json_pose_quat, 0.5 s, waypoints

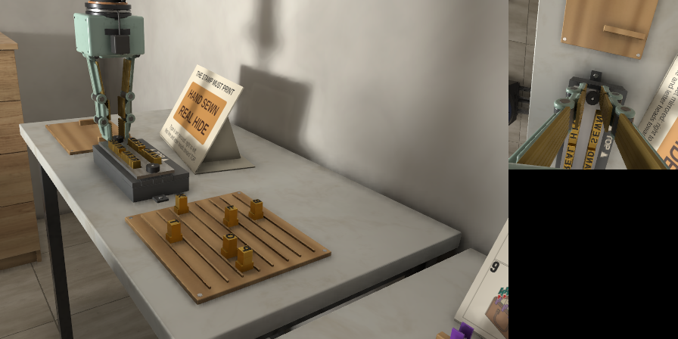R 767 458 68, 0 0 -100, 100 7 0, 25. Camera 450 -512 369, 55 75 -36, 82 -57 6
{"arm": {"position": [0.767, 0.458, 0.068], "rotation": [0.000, 0.683, 0.731, -0.002], "gripper": 0.025}}

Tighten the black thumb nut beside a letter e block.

{"arm": {"position": [0.774, 0.455, 0.068], "rotation": [0.000, 0.911, 0.413, -0.001], "gripper": 0.000}}
